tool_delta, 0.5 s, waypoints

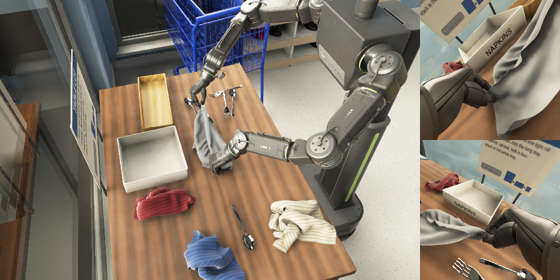R -73 980 1096, 10 94 -33, -95 -2 -33, 0, tips 13 34 105, 19 44 106, 3 38 106, -11 38 102, -23 40 92. L -6 1091 847, -2 100 6, 99 1 11, 0, tips 11 -37 105, 18 -44 106, 2 -40 105, -11 -39 103, -23 -40 92. Base. Camera 1906, -2 74 68, 100 3 0

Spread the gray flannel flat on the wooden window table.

R509497500500499500500t505535478i497478489m501490494r500500500l500500500 L500506476t506468481i497520490m503508495r500500500l500500500 B500500500
